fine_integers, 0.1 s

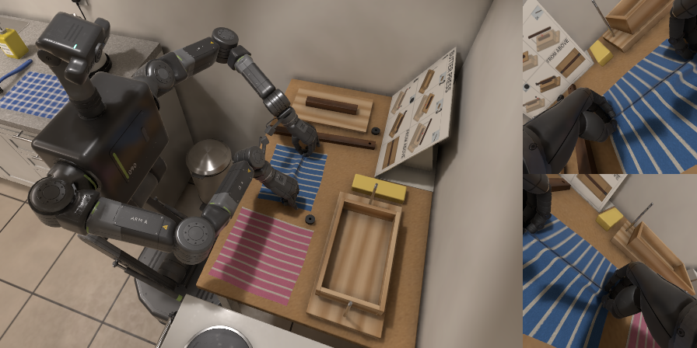R 448 161 14, 0 0 -100, 100 10 0, 2, tips 17 38 122, 21 63 124, 4 47 125, -12 52 122, -28 90 109. L 447 360 14, 0 0 -100, -100 7 0, 0, tips 17 -42 122, 21 -59 123, 4 -49 125, -13 -52 122, -28 -90 109. Base. Camera 659 -444 1045, -25 52 -81, 93 35 -6
44813,16079,1445,-21087,-23286,-85,198,1690,3769,12217,2092,6274,12409,398,4659,12481,-1203,5171,12194,-2789,9025,10889,44677,35956,1408,21377,-23017,2,0,1708,-4182,12207,2101,-5874,12333,415,-4915,12455,-1284,-5228,12185,-2822,-9035,10886,0,0,0

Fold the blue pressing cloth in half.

44760,15992,1250,-21087,-23248,-8,0,1690,4569,11917,2092,5874,12309,464,4280,12300,-1203,5088,12192,-2762,9026,10899,44571,36003,1193,21358,-22954,-54,0,1627,-4958,11910,2104,-5901,12331,454,-4432,12261,-1298,-5226,12188,-2755,-9045,10894,-7,9,2
